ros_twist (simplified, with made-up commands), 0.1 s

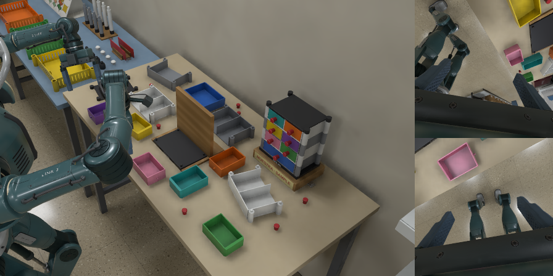R 416 -16 247, 0 0 -100, 0 -100 0, 110. L 362 333 240, 3 -50 -87, 85 -44 28, 110. Base. Camera 263 -983 1088, 31 69 -66, 92 -39 2

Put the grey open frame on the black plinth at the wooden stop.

right_twist: {linear: {x: 0.000, y: 0.000, z: 0.000}, angular: {x: 0.00, y: 0.00, z: 0.00}}
right_gripper: {position: 0.110}
left_twist: {linear: {x: 0.064, y: -0.090, z: -0.024}, angular: {x: -0.03, y: 0.25, z: 0.07}}
left_gripper: {position: 0.110}
cmd_vel: {linear: {x: 0.000, y: 0.000}, angular: {z: 0.00}}
